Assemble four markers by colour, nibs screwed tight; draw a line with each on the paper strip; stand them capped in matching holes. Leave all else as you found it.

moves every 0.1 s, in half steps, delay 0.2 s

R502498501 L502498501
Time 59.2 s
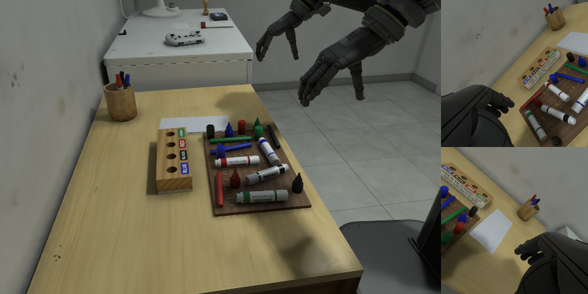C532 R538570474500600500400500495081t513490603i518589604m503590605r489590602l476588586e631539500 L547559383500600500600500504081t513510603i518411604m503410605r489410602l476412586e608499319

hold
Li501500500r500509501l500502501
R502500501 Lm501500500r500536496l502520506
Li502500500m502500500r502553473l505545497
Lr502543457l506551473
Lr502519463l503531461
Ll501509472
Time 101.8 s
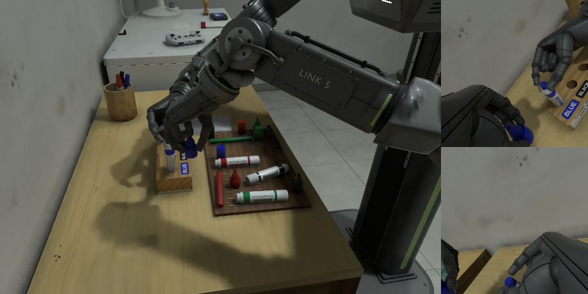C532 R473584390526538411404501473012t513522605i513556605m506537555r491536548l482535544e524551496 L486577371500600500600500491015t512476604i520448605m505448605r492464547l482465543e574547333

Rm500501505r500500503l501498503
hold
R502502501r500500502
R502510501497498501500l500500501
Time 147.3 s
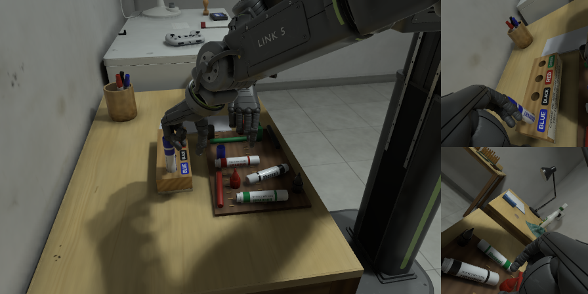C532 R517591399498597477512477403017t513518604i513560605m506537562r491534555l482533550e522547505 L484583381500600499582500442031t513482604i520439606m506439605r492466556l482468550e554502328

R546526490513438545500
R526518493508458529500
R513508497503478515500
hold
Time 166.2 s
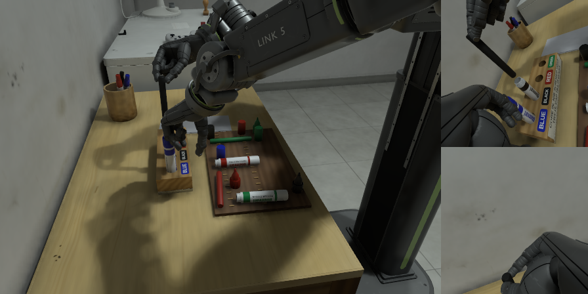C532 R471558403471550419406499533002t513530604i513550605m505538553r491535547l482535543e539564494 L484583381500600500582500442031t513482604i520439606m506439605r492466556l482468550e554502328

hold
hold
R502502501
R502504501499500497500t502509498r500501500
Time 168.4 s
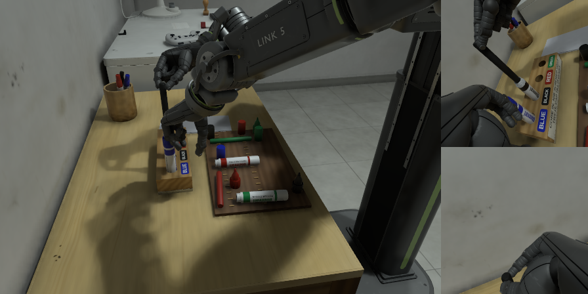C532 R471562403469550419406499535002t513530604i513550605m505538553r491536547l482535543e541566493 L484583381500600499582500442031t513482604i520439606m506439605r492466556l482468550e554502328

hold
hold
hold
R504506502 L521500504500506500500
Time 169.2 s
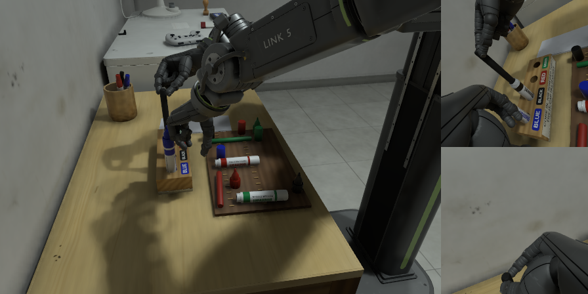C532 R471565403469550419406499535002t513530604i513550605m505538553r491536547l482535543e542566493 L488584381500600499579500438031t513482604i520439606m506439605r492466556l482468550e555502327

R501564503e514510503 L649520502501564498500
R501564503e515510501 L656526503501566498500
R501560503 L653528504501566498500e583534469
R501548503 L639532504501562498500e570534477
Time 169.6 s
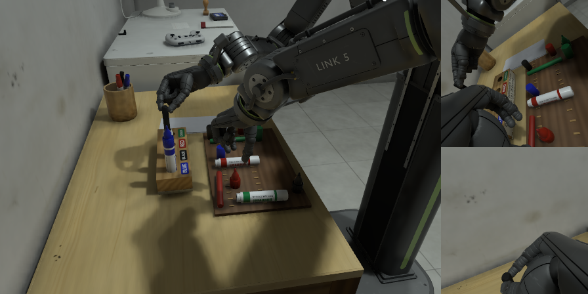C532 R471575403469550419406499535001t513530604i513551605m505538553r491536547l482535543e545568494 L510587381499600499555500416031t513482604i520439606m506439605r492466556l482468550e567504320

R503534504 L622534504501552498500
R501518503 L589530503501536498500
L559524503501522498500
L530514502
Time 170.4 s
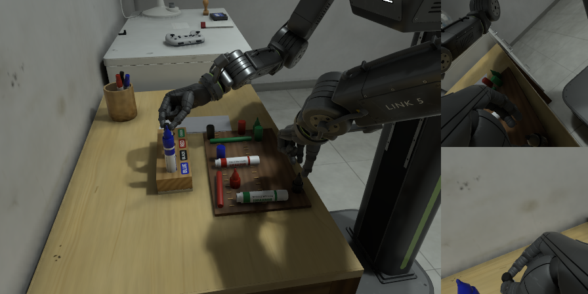C532 R471584403469550419406499535001t513530604i513551605m505538553r491536547l482535543e548570493 L538595381500600500517500402031t513482604i520439606m506439605r492466556l482468550e583510314

Rt500504499i501496499
Rt501500500i500499500
Rt500499500i500501500
Rt500498500i500501500
Rt500498500i500502500
Rt500498500i500503500
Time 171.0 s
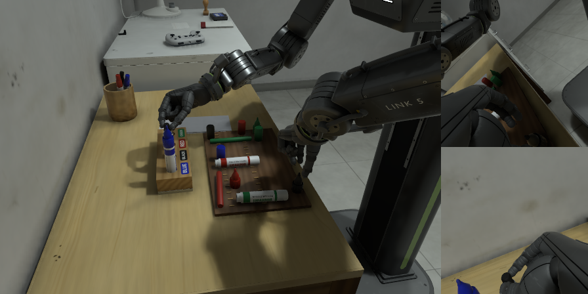C532 R471584403469550419406499535004t513528605i513552605m505538553r491536547l482535543e548570493 L538595381500600500517500402031t513482604i520439606m506439605r492466556l482468550e583510314

Rt500491500i500509500m500498503r500498502l500500502
Rt500491500i500507500m500499503r500499503l500499503
Rm500499506r500499506l501498503
Rm500500505r500499504l500499504
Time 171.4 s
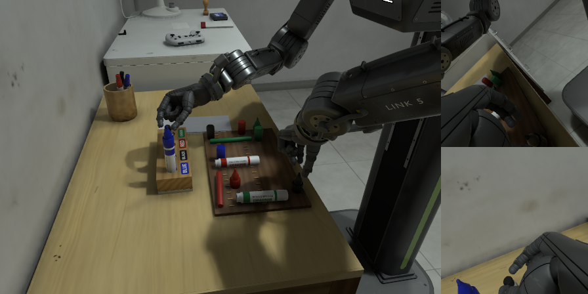C532 R471584403469550419406499535012t513523605i513558605m505537554r491535548l482535544e548570493 L538595381500600500517500402031t513482604i520439606m506439605r492466556l482468550e583510314

Rm500500505r500500503
Rt500499500m500500504r500500502l500500502
R501504503497498501500l501500501 L501506503
R501514503495494502500r500500501l501500501 L501518503
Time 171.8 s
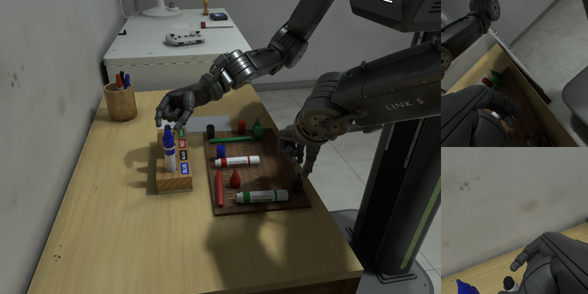C532 R471584403469550419406499535018t513518605i513561605m505536561r491534553l482533548e548570493 L538595381500600500517500402031t513482604i520439606m506439605r492466556l482468550e583510314

R499528502487488504500r500500501 L501534503
R497544501479482505500l500500501 L501550503500502500500
R496548503475480505500r500499501 L501552503
R498544504478482504500 L501544503
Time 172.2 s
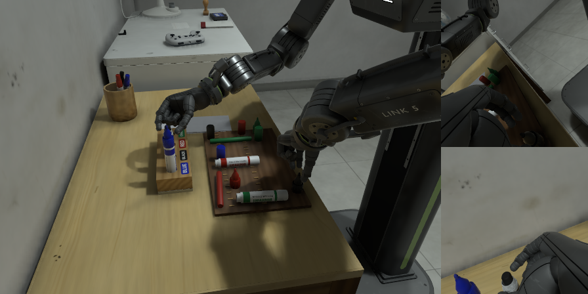C532 R471587403472546416405499531018t513518605i513561605m505536562r491534555l482533549e548570494 L538599381500600500517500402031t513482604i520439606m506439605r492466556l482468550e581511315

R501530503485488503500 L502528501
R503516504492494503500
hold
hold
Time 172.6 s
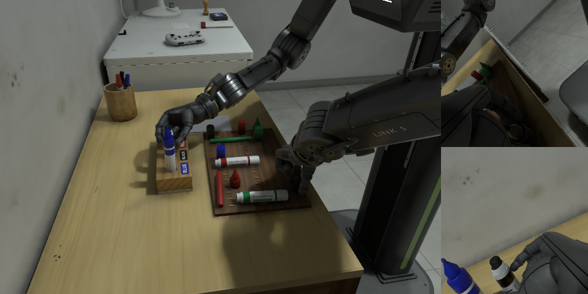C532 R471593403479536409403500522018t513518605i513561605m505536562r492534556l482533550e550571495 L538606381500600500516500401031t513482604i520439606m506439605r492466556l482468550e578515316

hold
R502498501498500499500t500503500i500498500 L502498501498500499500t500497500i500504500m500503500
Rt500506500i500495500 Lt500495500i500506500m500505500
R504496500497500501500 L503498499498498499500t500495500i500506500m500505500
Rt500505500i500495500 Lt500495500i500506500m500506500
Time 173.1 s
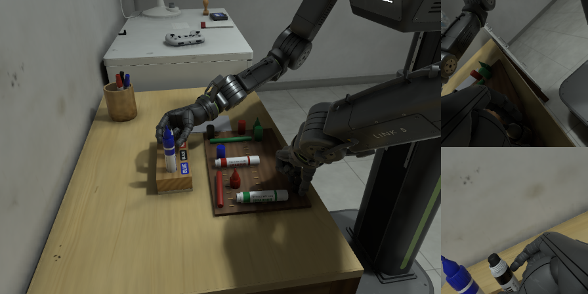C532 R471594403480534408402500521018t513518605i513561605m505536562r492533556l482533550e551571494 L538606381500600500517500401031t513482605i520439606m506439605r492466556l482468550e578515317

Rt500504500i500495500 Lt500496500i500506500m500506500
Rt500505500i500495500 L504498502t500496500i500507500m500506500
Rt500503499i500497499 Lt500499499i499502499m500502499
Rt501507498i501493498m500500498r500500498l500500499 L502494501t500493498i499503498m499502498r500500499
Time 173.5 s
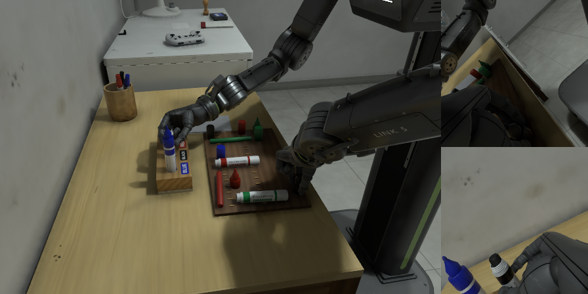C532 R471593403480533408402500521009t513524605i513555606m506536562r492533556l482533550e552572494 L538606381501600499517499402018t513477605i520447606m506446606r492466556l482468550e578515316

Rt501511496i502489496m500500497l501500498 L498482504t501487496i499504498m499504497r500500498l500500498
Rt501512496i502489496r500500497 L490464506500496500500t501486496i499505498m499505498r500500497e499482497
Rt501513496i502488496m500500497l501500498 L469446513500482500500l501500498e495474497
Rm500500497r500500498l500500498 L445432519500464500500i499506498m500506498r500500498l501500498e487468500
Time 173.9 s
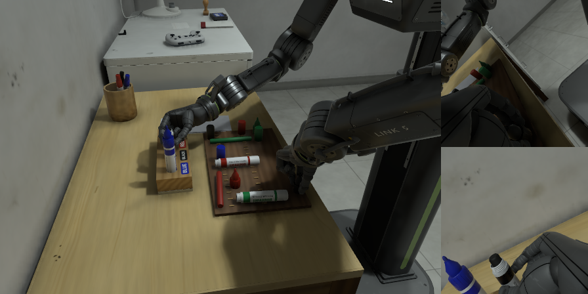C532 R471593402480533408402500521007t513525604i513554605m506536561r492534554l482533549e552572494 L538605381501600499517499402016t512476604i520448605m505447605r492466555l482468549e579515316

Ri501488497r500500498l500500498 L416428529500440500500r500500498e480480503
Rm500500497r500500498l500500498 L396430537500420500500r500500498l500500498e470496510
L377432543499406502500e457516518
Rt501512497m500500497r500500498l500501498 L364432547501398503500r499500498l500500498
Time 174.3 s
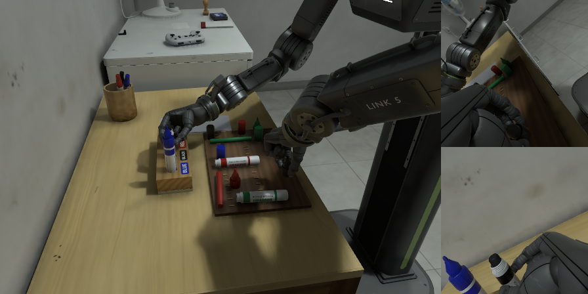C532 R471593402480533408402500521007t513526604i514554605m506536558r492533552l482533547e552572494 L532597383501600499530499405015t512475604i520448605m505447605r492467552l483468547e577510316

L354432549500394504500
L349434549502390505500
Ri502488496m500501499r500501498l500501499 L352436548500390504500r500499498l500499499e388528578
L359440547500390504500e379514595
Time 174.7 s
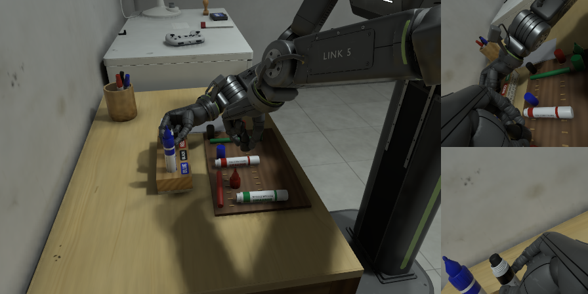C532 R471593402480533408402500521007t513526604i513554606m506536554r492533549l482534544e552572494 L508585390502600499579498439015t512475604i520448605m505447605r492467550l483467545e568513320

L373446543500398504500e385500603
L390454540498412504500e398486603
L417466530498438504500e423474584
Rr500501499 L444476521499462502500e446466562
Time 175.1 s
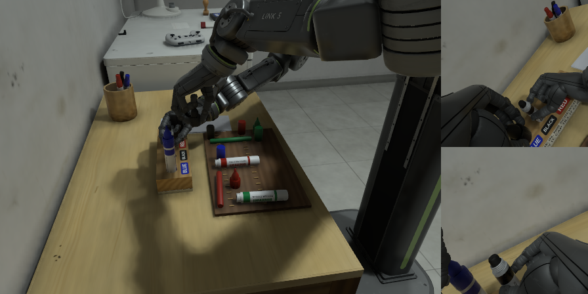C532 R471593403480533408402500521007t513526605i513553605m506537553r492534548l482535543e552572494 L483575397501600500600499497015t512475604i520448605m505447605r492466548l482467544e549516334

L472486510e472474533
L488492505e484482519
Le494494508
hold
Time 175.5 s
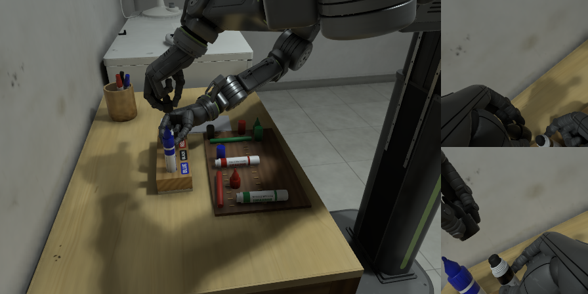C532 R471593403480533408402500521007t513526605i513553605m506537553r492535547l482535543e552572494 L472570401500600500597500525015t512475604i520448605m505447605r492466548l482467544e538512346

hold
hold
L502514501
L502528501
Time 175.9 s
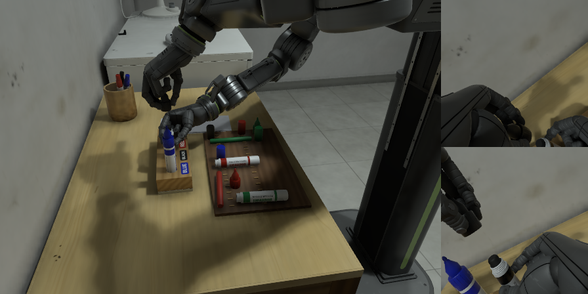C532 R471593403480533408402500521007t513525605i513553605m506537553r492535547l482535543e552572494 L471570402500600500597500526015t512475604i520448605m505447605r492466548l482467544e537511346

L502540501
L502540501
L503528499
hold
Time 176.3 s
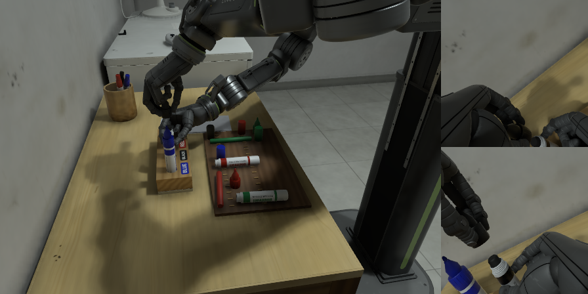C532 R471593403480533408402500521007t513525605i513553605m506537553r492535547l482535543e552572494 L471575402500600500597500525015t512475604i520448605m505447605r492466548l482467544e537513347

hold
hold
hold
L502504501501500503500
L502508501
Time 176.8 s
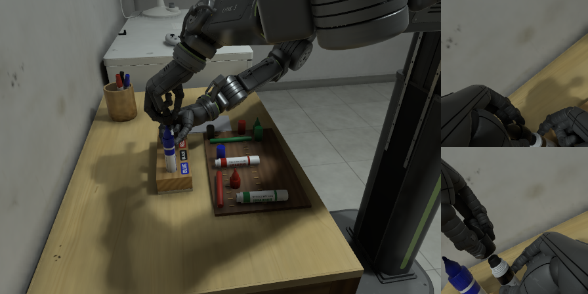C532 R471593403480533408402500521007t513525605i513553605m506537553r492535547l482535543e552572494 L471577401500600500597500526015t512475604i520448605m505447605r492466548l482467544e538515347

L502516501503500504500
L502520501504500502500
L502520501504500502500
L502516501
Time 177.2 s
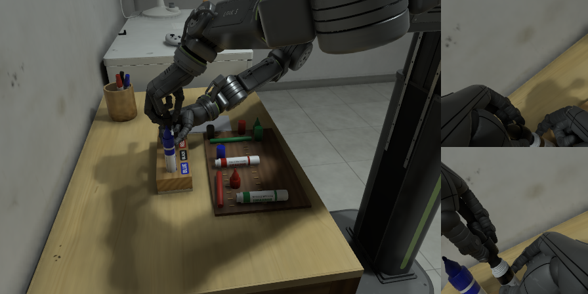C532 R471593403480533408402500521007t513525605i513553605m506537553r492535547l482535543e552572494 L471579401499600501597501526015t512475604i520448605m505447605r492466548l482467544e538516347

L502510501
L502506501
hold
L502502501
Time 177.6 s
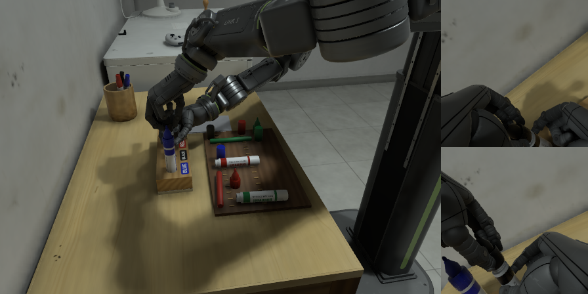C532 R471593403480533408402500521007t513526605i513553605m506537553r492535547l482535543e552572494 L471582401498600503597501525015t512475604i520448605m505447605r492466548l482467544e538518347

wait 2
L502500501496544500500t502487497i498507498r500499499l500499499e506482485
Rt502512496r499501500 L502500501491590500500
L504500502487624500500
L504500500486634502500r500499500l500499500
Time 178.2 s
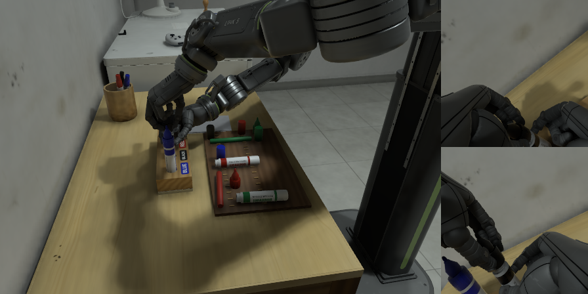C532 R471593403480533408402500521007t513526605i513554605m506537553r492535547l482535543e552572494 L471582402498600502598501520015t512475604i520448605m505447605r492466548l482466543e539518347

L504500500489626503500t501487496e497442492
L502500501492614507500
L498498499494604508500
L498500499495604511500e499530506
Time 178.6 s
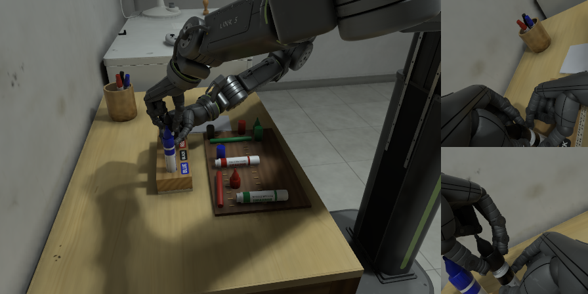C532 R471593403480533408402500521007t513525604i513553605m506537553r491536547l482535543e552572494 L472582402498600495586499450015t513475604i519448605m505447605r492465547l482465543e540510342

L503498499496610512500
L504500500498620513500
L504500500500628513500e479560550
L504500500504636513500
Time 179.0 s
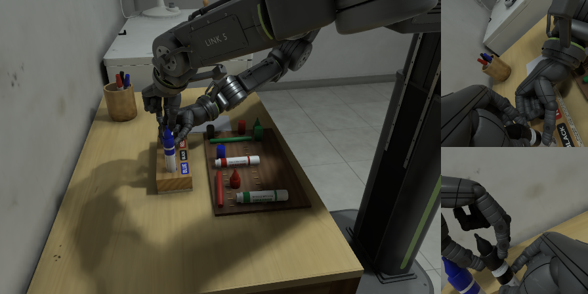C532 R471593403480533408402500521007t513525604i513553605m506537553r491536547l482535543e551572494 L471582401491599494549499413015t513475604i519448605m505447605r492464547l482465543e540511343

L504498500507638513500e450526602
L504498500506608510500
L504498502504564506500
hold
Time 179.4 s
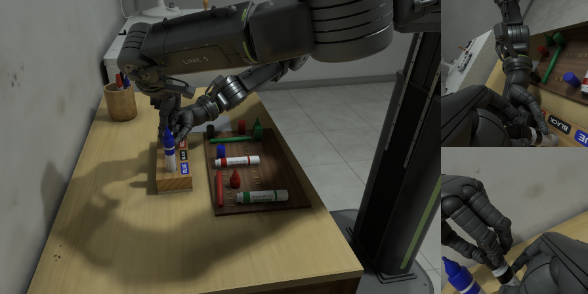C532 R471593402480533408402500521007t513526604i513554605m506537553r491536547l482535543e552572494 L471582401482598503477499403015t513475604i519448605m505447605r492464547l482465543e535519353

L504498502500508500500t499487496m500507497
hold
L504498502
Rt502515496i502484495 L504498502500496500500t500492498i500505499m500504498
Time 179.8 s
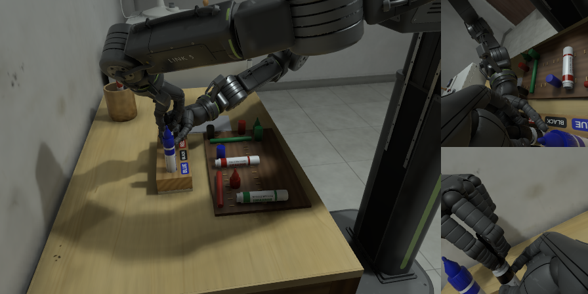C532 R471593403480533408402500521007t513526604i513554605m506537553r491536547l482535543e552572494 L471582401482598512443500418015t513475604i519448605m505447605r492464547l482465543e532520360

Rt502519494i503481493 L504498502498486499500t500498500i500501500m500501500
L502498501497466496500t501501500i500499500m500499500
Rt502519493 L501498503496430491500t501501500i499498500m500499500e522488448
L501498503496398487500t501502500i499498500m500498500
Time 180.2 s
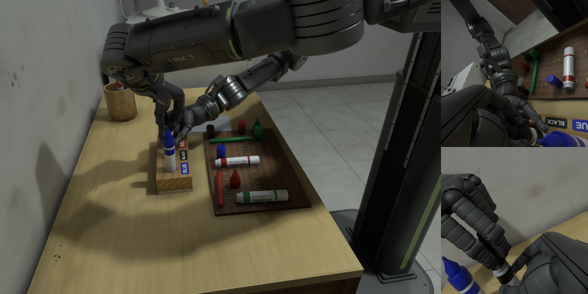C532 R471593403480533408402500521007t513526604i513553605m506537553r491536547l482535543e552572494 L471582401482598512445500417016t512476605i520448606m505447606r492464547l482465543e532520359

Ri502480492 L501498503497378483500t500502500i500497500m500497500e531468431
L501498503502370483500t500504500i500496500m500496500
L500498504506370483500t500502500r500500501l500500501e516438459
L500498504510374485500l500502502
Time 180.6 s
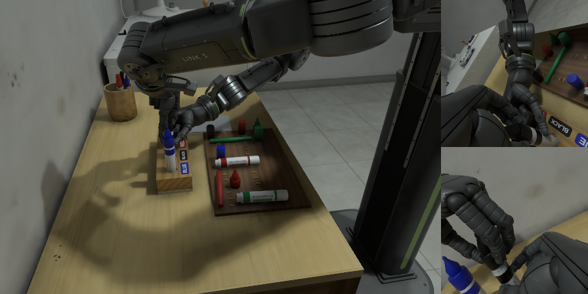C532 R471593403480533408402500521006t514526604i515554606m506537553r491536547l482535543e552572494 L471582401486599500491499400021t512478605i519445606m505444606r492464547l482465543e537517349

L501496503511390488500r500501505l500501502
L502496501512406490500r500501504l501501504
L504496502512416490500r500501502e489448517
L505498503514408491500i501500500r500500502l500500502e506516488
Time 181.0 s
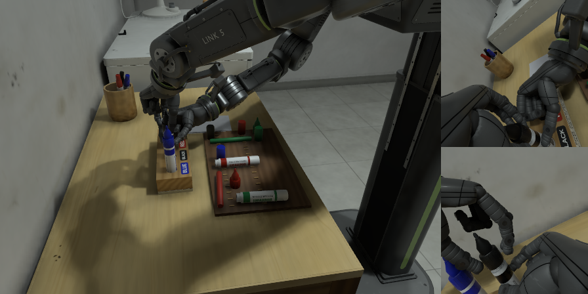C532 R471593403480533408402500521006t514526604i516553606m506537553r491536547l482535543e552572494 L471583401497600497560499420026t512480605i519442606m505441606r492465549l482466545e538504345

Re496500500 L503498499517392493500l500500501e514550478
L498496495519374498500l500500501
L496494495519368503500r500500502l500500501
Rt503518493 L498496499515396506500l500500501e493540514
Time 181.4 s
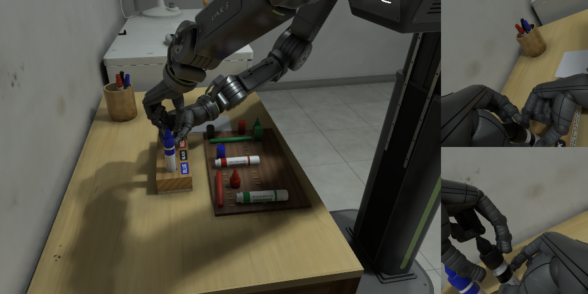C532 R471593403480533408402500521006t514526604i516553606m506537553r491536547l482535543e551572495 L472583402504600504592498462026t512480605i520442606m505441606r492466553l482466548e538502344

L500496500509438505500
Lr500501501l500501501
hold
hold
